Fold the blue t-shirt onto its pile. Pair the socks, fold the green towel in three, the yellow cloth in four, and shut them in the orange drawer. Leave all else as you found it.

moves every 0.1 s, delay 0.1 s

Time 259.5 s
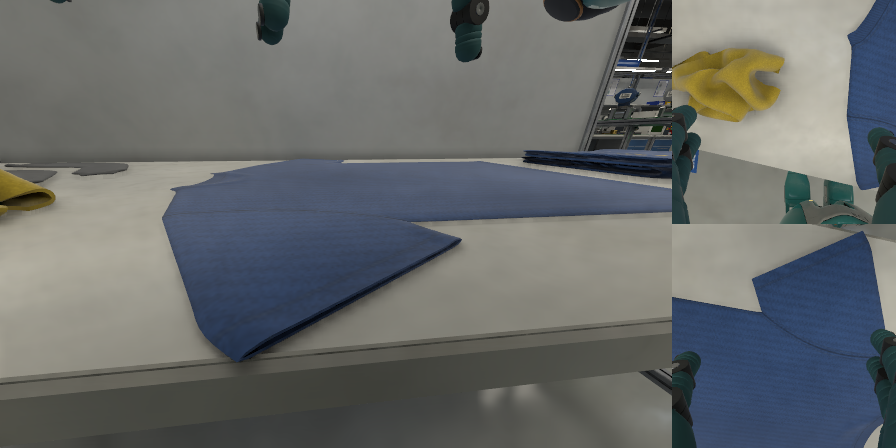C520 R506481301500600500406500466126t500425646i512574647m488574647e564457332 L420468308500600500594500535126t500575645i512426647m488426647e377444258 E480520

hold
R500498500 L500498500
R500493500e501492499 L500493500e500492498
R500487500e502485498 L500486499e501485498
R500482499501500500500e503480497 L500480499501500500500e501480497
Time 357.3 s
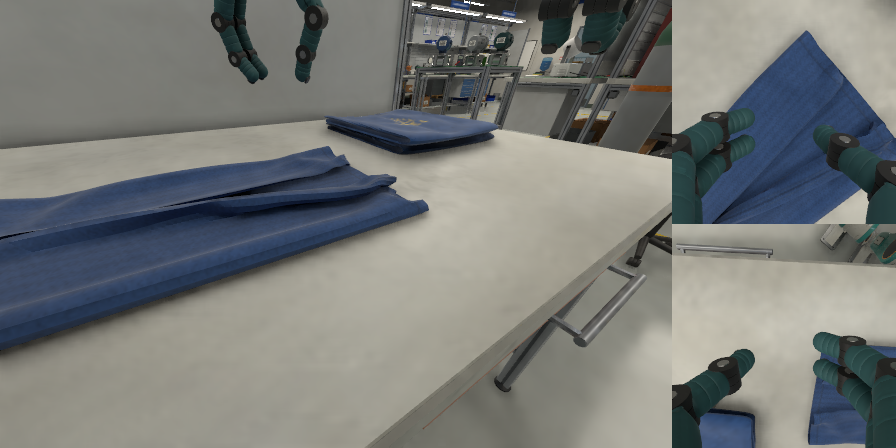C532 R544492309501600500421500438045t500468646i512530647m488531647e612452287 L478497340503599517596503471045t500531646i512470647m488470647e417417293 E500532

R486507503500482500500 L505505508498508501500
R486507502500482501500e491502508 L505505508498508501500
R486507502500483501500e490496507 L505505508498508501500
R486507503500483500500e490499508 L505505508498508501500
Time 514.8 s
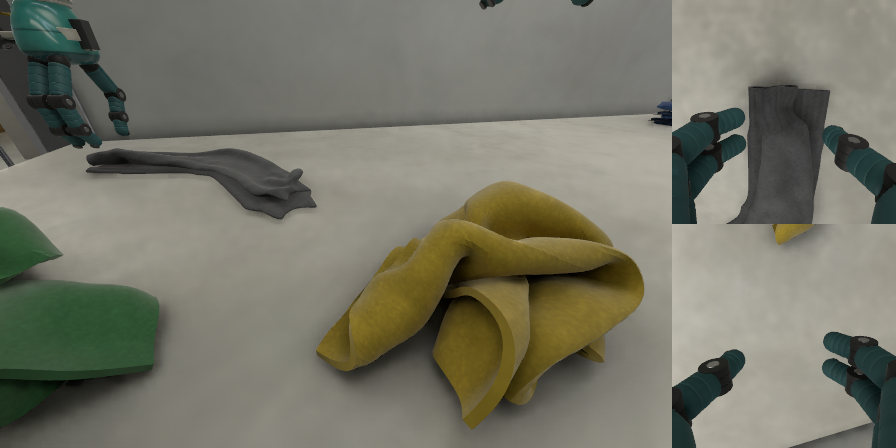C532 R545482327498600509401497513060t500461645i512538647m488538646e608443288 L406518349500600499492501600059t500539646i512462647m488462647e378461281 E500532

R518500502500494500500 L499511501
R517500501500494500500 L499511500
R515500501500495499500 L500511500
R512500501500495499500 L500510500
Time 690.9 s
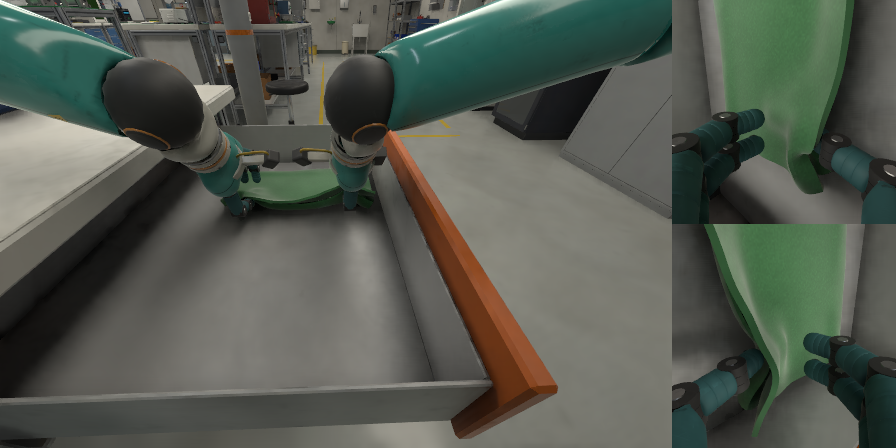C540 R502559351497577564497436577032t500475645i512524647m488524647e572487304 L455559349497577564503564423032t500525645i512476646m488476646e393481292 E500540

R500498499t500496500i500504500m500504500 L500498499t500504500i500496500m500496500
R500498496499500500500i500503500 L500498497499500500500i500497500m500497500
R500498493m500502500e501496501 L500498493
R500499491499500500500t500499500 L500498490499499500500t500501500
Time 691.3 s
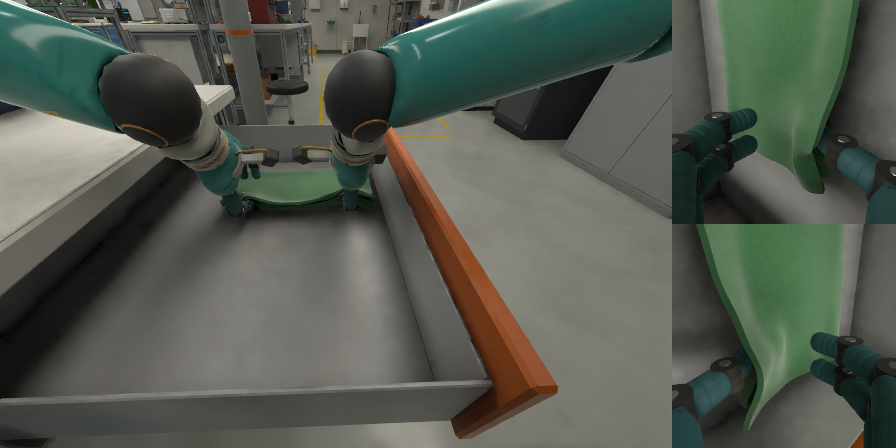C540 R502558350497577564497436577042t500470645i512529647m488529647e573486304 L455558348497577564503564423042t500530645i512471647m488471646e392481292 E500540

R500499489499500500500 L500499488
R500498486t500499500i500501500m500501500 L501499487499500500500t500501500m500499500
R501498485499500500500 L501498485498500500500
R501499485498500500500 L500498485
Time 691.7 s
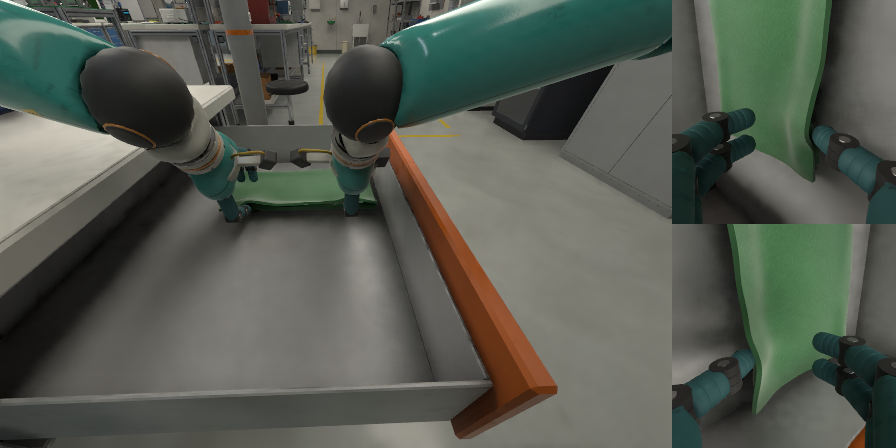C540 R502557345497578563497437578044t500469645i512530647m488530647e574487303 L455557342497578562503563422044t500531645i512470647m488470646e391481291 E500540

R500500490 L500499491
R500500497 L500500497
hold
hold
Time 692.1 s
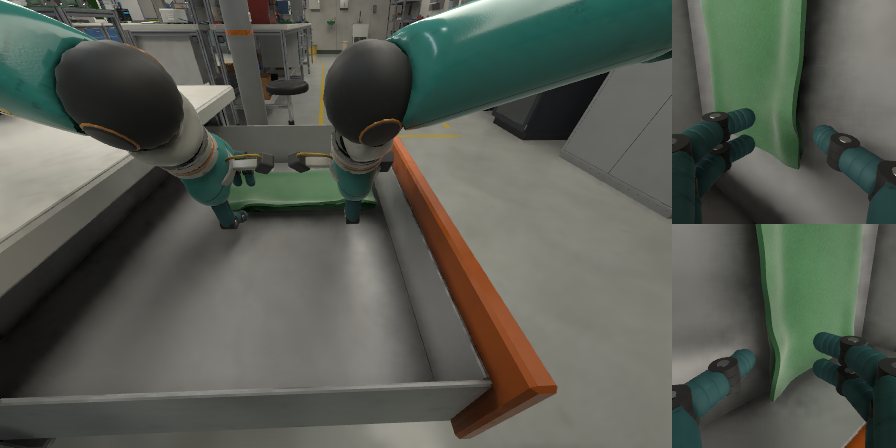C540 R503557341497579562497438579044t500469645i512530647m488530647e574487303 L455557339497579562503562421044t500531645i512470647m488470646e390481290 E500540

R501485493496500500500e503486504 L499485493496500500500
R501469487492500500500 L499470487491501500500
R502463485490500499500 L499463486490501500500
R503465485489500499500 L498464486490500500500
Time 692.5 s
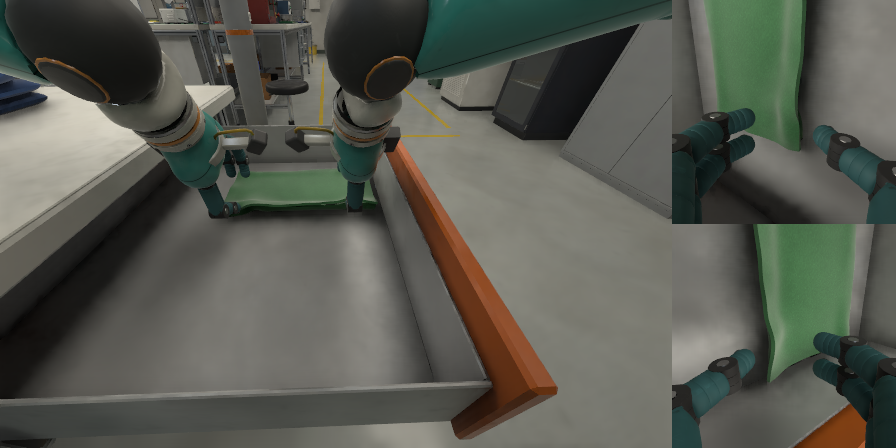C540 R503548337497583555497445583044t500469645i512530647m488530647e576482305 L455549335498583555503555417045t500531645i512470647m488470646e388475290 E500540

R503465487490500500500e506475504 L498464487490500500500
R503465487490500499500 L499465487490500500500
R503465487491500499500 L499465488491500500500
R503465488492500500500 L499465489492500500500
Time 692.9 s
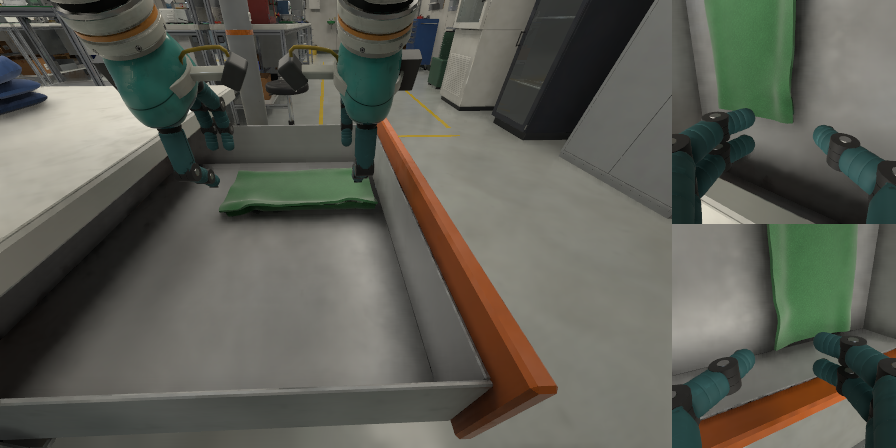C540 R504533331498591542496458590044t500469645i512530647m488530647e579472306 L454533329498591542503542410045t500531645i512470647m488469646e385463290 E500540

R504466489493501500500 L499465489492500500500
R505466489493501499500e504477500 L499466489493500500500e497475497
R505466489493500499500e504476500 L499466489493500500500
R506466490493500500500 L499466490493500500500
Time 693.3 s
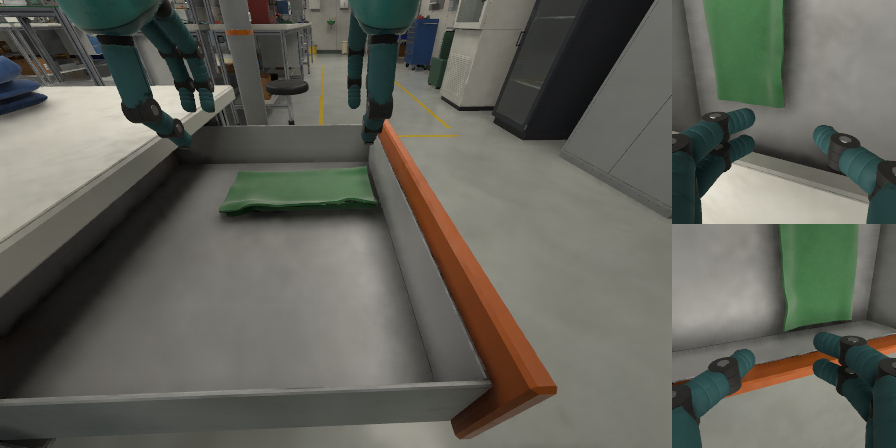C540 R506518325498594533496467594044t500469645i512530647m488530647e581463306 L454518323499595532503532405045t500531645i512470647m488469646e383453288 E500540

R507467490492500500500 L499467491493500500500
R507466491493500499500 L499466491493499500500
R507466492493500499500 L499466491493499500500
R507469492493500500500 L499469492493500500500
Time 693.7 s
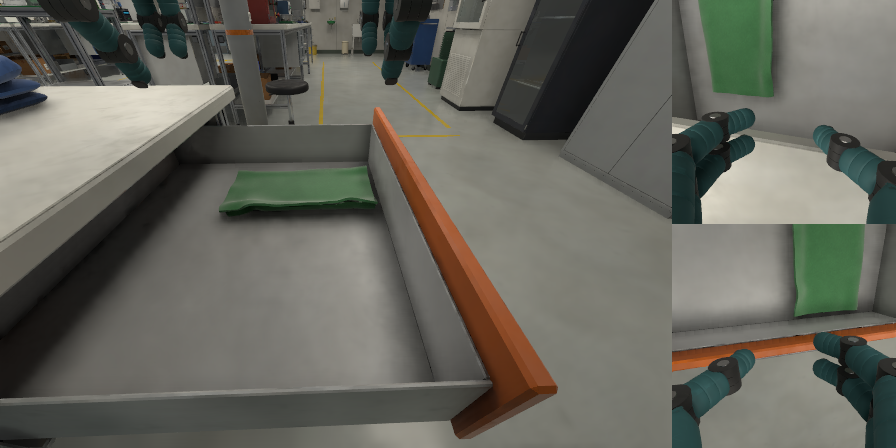C540 R510501320499598521495479598044t500469645i512530647m488530647e584452305 L454501318499598521504521402045t500531645i512470647m488469646e383443285 E500540

R504481495 L500481496
hold
R500500501
hold
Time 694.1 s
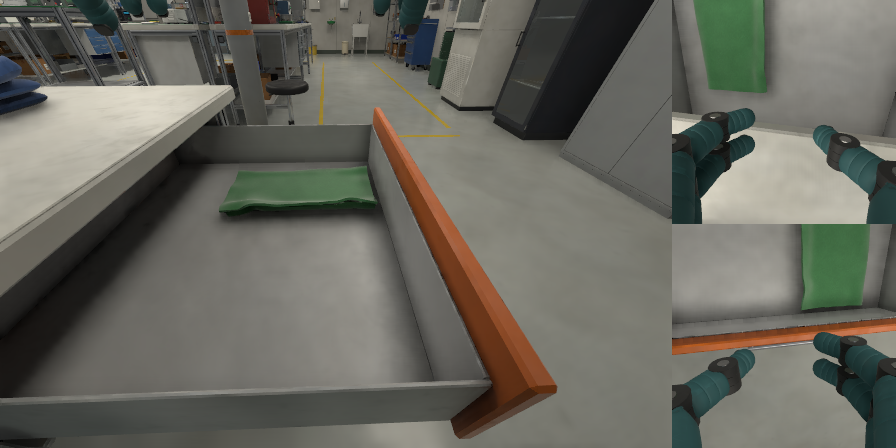C540 R511496319499598518495482598044t500469645i512530647m488530647e585449305 L454496317499598517504517402045t500531645i512470647m488469646e383441285 E500540

B500500501
B496500506
B489501515
B482501527
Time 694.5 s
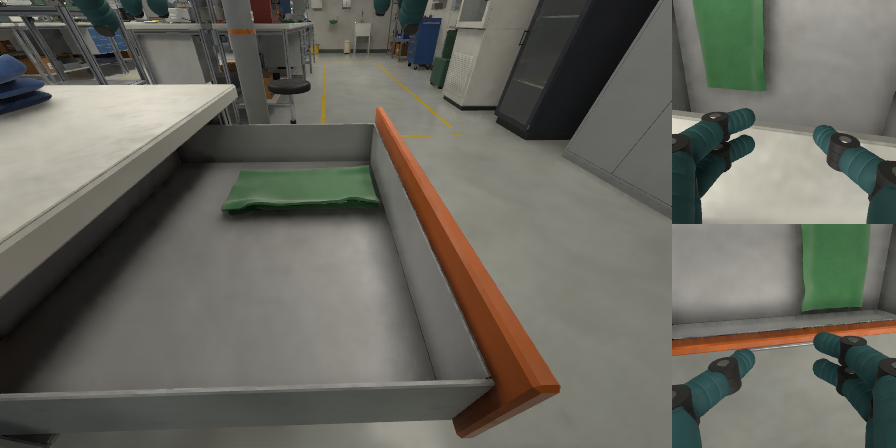C540 R511496319499598518495482598044t500469645i512530647m488530647e585449304 L454496317499599517504517402045t500531645i512470647m488469646e383440286 E500540

L499499497 B475501538
B468502548
B463502556
B458501564
